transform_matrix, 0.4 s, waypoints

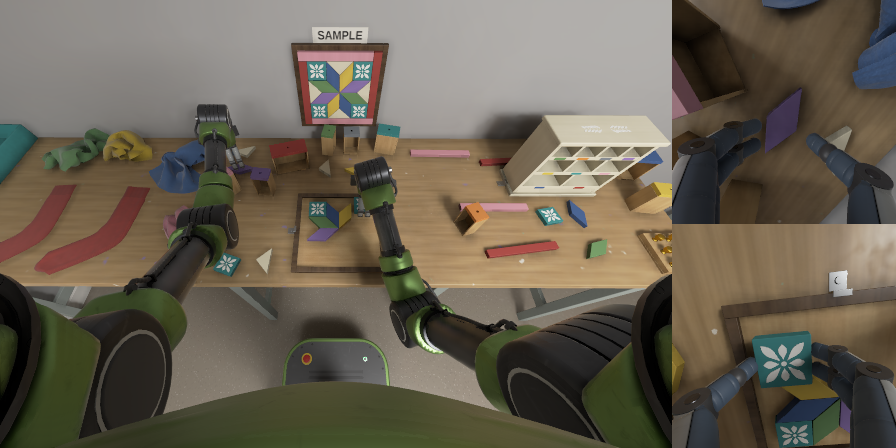R 579 -88 52, 0 -1 -100, -100 2 0, 55, tips 0 -36 145, 12 35 147, -12 36 146. L 772 362 54, 0 -1 -100, 92 39 -1, 48, tips 0 33 145, 12 -32 147, -12 -32 146. Base. Head 0 60. Camera 102 2 747, 50 0 -87, 0 -100 0
right matrix: -0.019 -1.000 0.002 0.579 -1.000 0.019 -0.009 -0.088 0.009 -0.002 -1.000 0.052; gripper: 0.055; thumb: 0.000 -0.036 0.145; index: 0.012 0.035 0.147; middle: -0.012 0.036 0.146
left matrix: -0.386 0.923 -0.004 0.772 0.923 0.386 -0.006 0.362 -0.004 -0.006 -1.000 0.054; gripper: 0.048; thumb: 0.000 0.033 0.145; index: 0.012 -0.032 0.147; middle: -0.012 -0.032 0.146
base: 0.000 0.000 0.000
head: 0.000 1.046

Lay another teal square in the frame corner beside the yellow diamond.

right matrix: -0.014 -1.000 -0.001 0.577 -1.000 0.014 -0.004 -0.083 0.004 0.001 -1.000 0.045; gripper: 0.040; thumb: 0.000 -0.027 0.143; index: 0.012 0.027 0.146; middle: -0.012 0.027 0.145
left matrix: -0.386 0.922 0.000 0.772 0.922 0.386 -0.004 0.361 -0.004 -0.002 -1.000 0.043; gripper: 0.049; index: 0.012 -0.033 0.147; middle: -0.012 -0.032 0.147
head: 0.003 1.046
